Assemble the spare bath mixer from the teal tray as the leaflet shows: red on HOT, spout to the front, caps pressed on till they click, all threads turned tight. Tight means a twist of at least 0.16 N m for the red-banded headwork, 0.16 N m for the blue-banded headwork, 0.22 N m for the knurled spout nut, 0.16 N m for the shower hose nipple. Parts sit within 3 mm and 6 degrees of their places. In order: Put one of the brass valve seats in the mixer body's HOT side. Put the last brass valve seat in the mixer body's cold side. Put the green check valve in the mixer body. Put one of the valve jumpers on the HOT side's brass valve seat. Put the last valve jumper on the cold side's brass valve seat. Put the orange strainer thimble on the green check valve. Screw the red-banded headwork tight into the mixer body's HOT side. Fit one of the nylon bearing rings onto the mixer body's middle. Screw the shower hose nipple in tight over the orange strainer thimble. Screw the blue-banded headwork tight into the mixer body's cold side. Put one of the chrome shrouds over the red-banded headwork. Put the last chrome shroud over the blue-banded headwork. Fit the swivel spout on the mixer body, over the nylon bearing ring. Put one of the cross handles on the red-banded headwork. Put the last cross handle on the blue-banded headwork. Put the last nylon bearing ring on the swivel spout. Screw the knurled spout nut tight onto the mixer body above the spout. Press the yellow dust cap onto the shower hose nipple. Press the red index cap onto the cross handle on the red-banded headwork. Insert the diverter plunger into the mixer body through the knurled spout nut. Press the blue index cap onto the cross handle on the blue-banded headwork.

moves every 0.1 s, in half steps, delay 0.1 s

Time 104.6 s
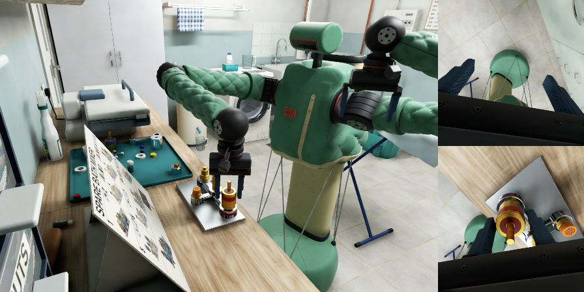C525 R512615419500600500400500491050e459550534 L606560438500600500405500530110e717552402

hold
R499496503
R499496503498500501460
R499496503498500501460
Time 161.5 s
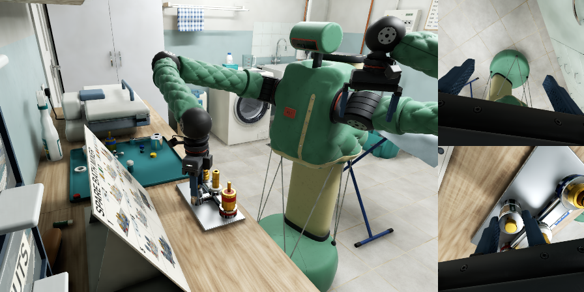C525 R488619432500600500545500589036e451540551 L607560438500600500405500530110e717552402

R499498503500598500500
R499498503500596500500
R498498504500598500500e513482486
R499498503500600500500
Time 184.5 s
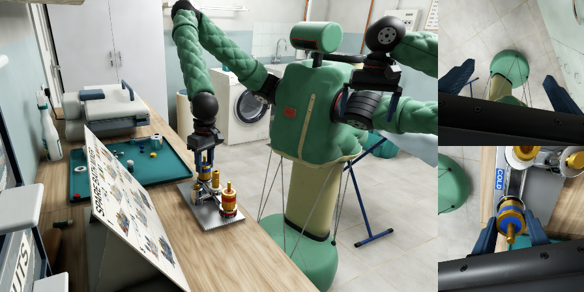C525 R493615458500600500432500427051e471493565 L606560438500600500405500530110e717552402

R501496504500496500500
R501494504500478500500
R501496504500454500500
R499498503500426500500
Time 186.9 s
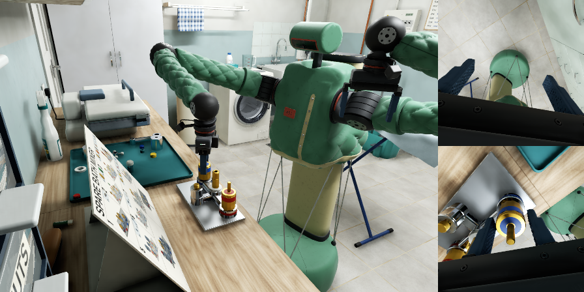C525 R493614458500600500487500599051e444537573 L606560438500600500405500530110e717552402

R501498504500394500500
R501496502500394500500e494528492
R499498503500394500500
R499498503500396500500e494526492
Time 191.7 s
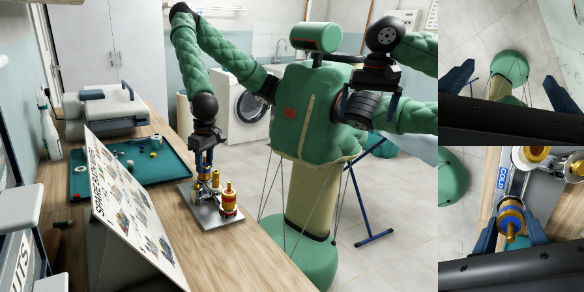C525 R493614459500600500433500426041e470494566 L607560438500600500405500530110e717552402

hold
R501498502500498500510
R501498502500498500509
hold
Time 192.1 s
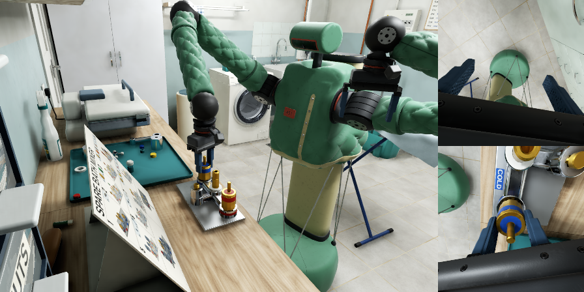C525 R493614459500600500432500427045e470494566 L606560438500600500405500530110e717552402

hold
R499498503500496500500
R501496504500478500500
R501496504500454500500
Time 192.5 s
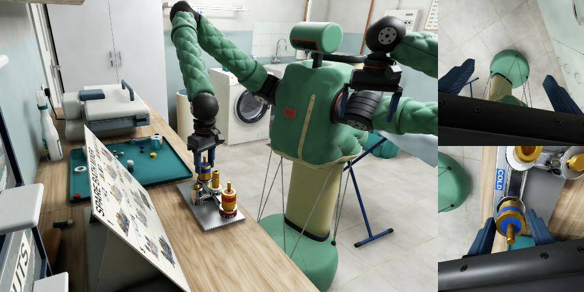C525 R493614458500600500437500422050e469495566 L607560437500600500405500530110e717552402

R499498503500428500500
R499498503500404500500
R499498503500396500500e462552502
R499498503500396500500
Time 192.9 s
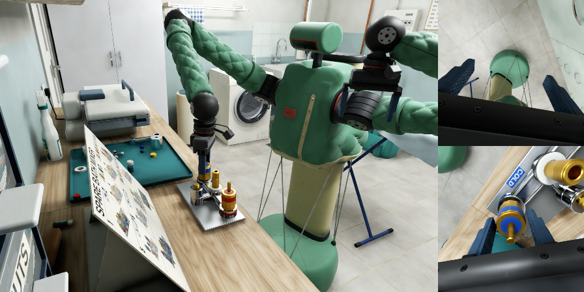C525 R493614459500600500497500400050e462504569 L606560438500600500405500530110e717552402

R502498503500394500500
R501498502499396498500e468552500
R501498502497394499500
R499496503498396501500
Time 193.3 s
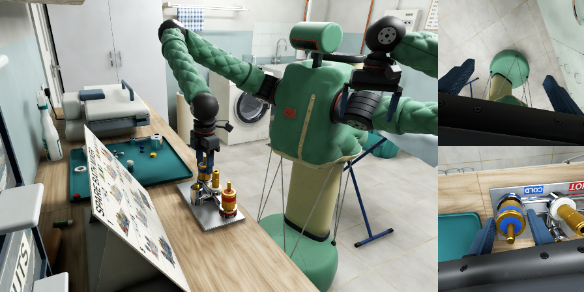C525 R493614458500600500571500429050e455514571 L607560438500600500405500530110e717552402

R499498503500396500500e478546496
R499498503500394500500
R501498504500394500500
R501498504500396500500e484540494
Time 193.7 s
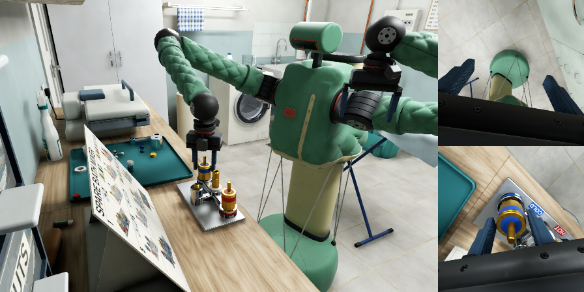C525 R493614459500600500600500501050e450523572 L607560437500600500405500530110e717552402

R501498502500396500500
R501498502500394500500e485538493
R499498503500392500500
R499498503500394500500e488536494
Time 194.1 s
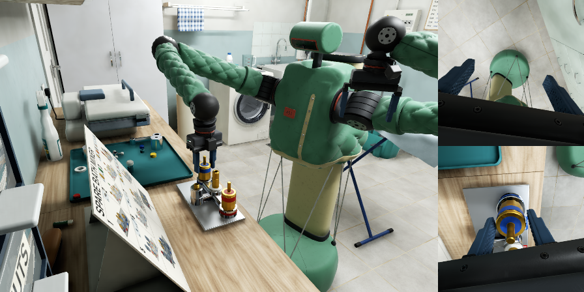C525 R493614459500600500568500573050e447530573 L607560438500600500405500530110e717552402

R499498503500396500500
R501496502500396500500e490534492
R502496503500394500500
R502498503500396500500e492532491
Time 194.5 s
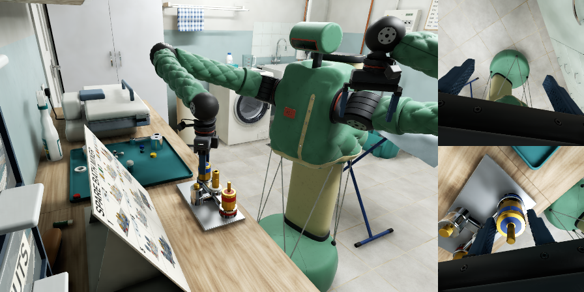C525 R493614459500600500496500600050e444536573 L607560438500600500405500530110e717552402

R499500503500396500500
R499498503500396500500e494528492
R499498503500392500500
R499496503500394500500e496524491
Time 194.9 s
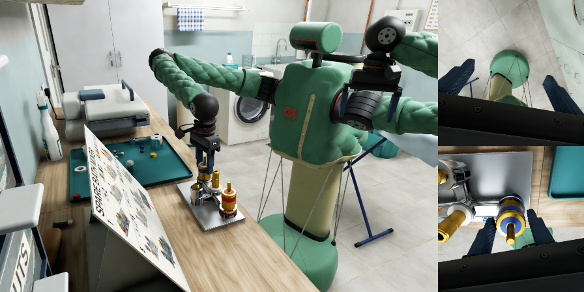C525 R493614459500600500426500567050e443542574 L607560438500600500405500530110e717552402

R499498503500394500500
R501496502500398500500
R502498503500416500500e498522490
R499498503500440500500
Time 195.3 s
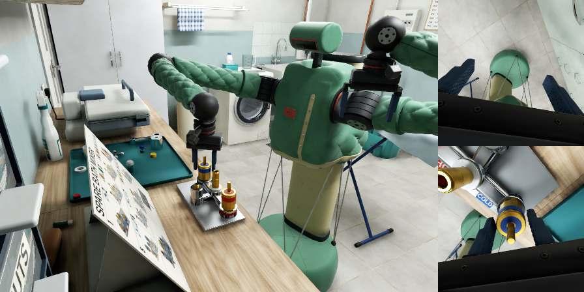C525 R493615459500600500400500500050e442546574 L606560438500600500405500530110e717552402

R499496503500470500500
R501496502500490500500
hold
R499498503
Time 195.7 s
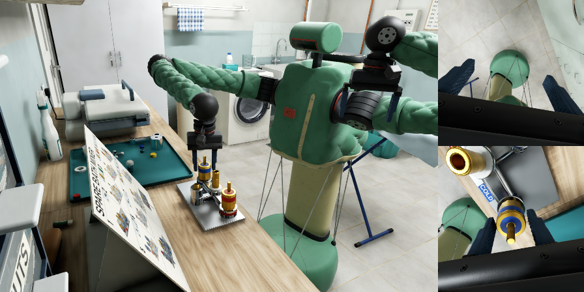C525 R493614458500600500401500486050e442547573 L607560438500600500405500530110e717552402

R499498503500500500460
R501498504500500500460
R501498504500500500460
R499498503500500500460
R499498503498504501500
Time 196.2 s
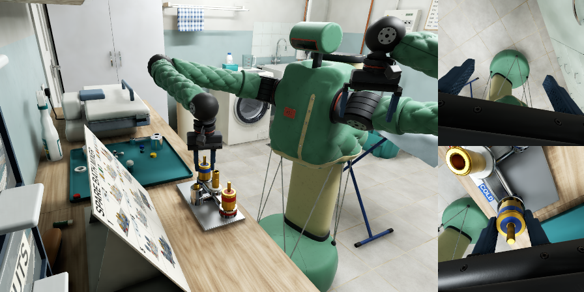C525 R493614459500600500401500486042e442547573 L607560437500600500405500530110e717552402

R499498503498524501500
R499498503500546500500
R499498503500572500500e506488488
R499498503500594500500
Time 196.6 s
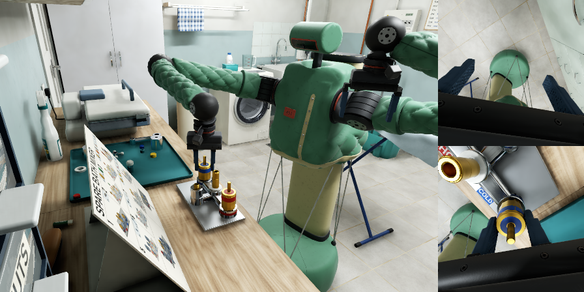C525 R493614459500600500401500510042e442545574 L607560438500600500405500530110e717552402

R499498503500606500500e508482490
R499498503500606500500
R499498503500606500500e508482490
R501498504500606500500
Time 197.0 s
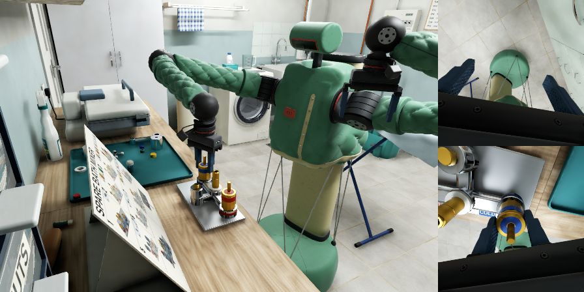C525 R493614459500600500436500577042e443540573 L607560438500600500405500530110e717552402

R501498504500608500500e509480489
R499498503500606500500
R499498503500604500500e511478488
R499498503500606500500
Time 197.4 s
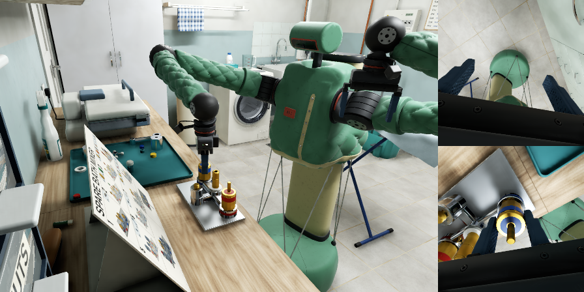C525 R493614459500600500511500599042e445534573 L607560438500600500405500530110e717552402

R499498503500606500500e513476486
R499498503500606500500
R499498503500608500500
R499498503500608500500e514474488
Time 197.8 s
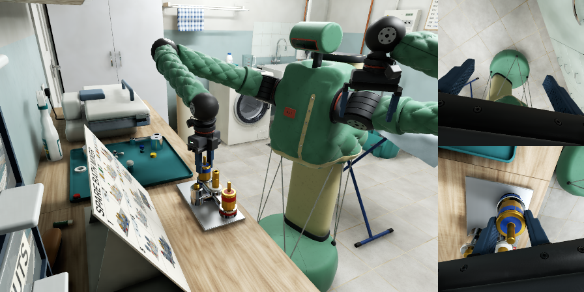C525 R493614459500600500579500561042e447528573 L607560438500600500405500530110e717552402

R499498503500606500500
R499498503500606500500e519470485
R499498503500606500500
R499498503500606500500e520468484
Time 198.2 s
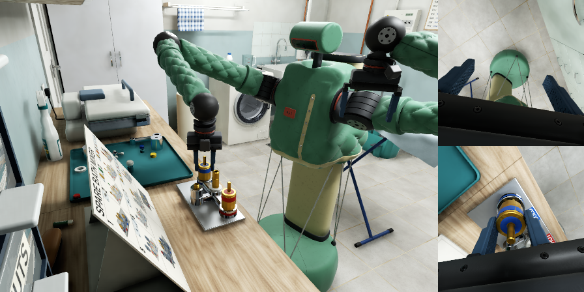C525 R493615459500600500599500485042e451521572 L607560438500600500405500530110e717552402

R499498503500604500500
R499498503500604500500
R499498503500604500500e525466480
R499498503500606500500
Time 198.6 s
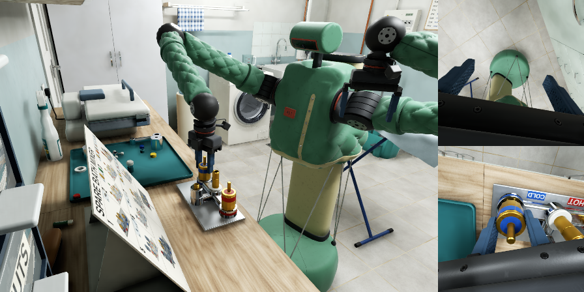C525 R493615459500600500559500419042e456512570 L607560438500600500405500530110e717552402

R499498503500606500500
R499498503500606500500e533460477
R499498503500604500500
R499498503500604500500
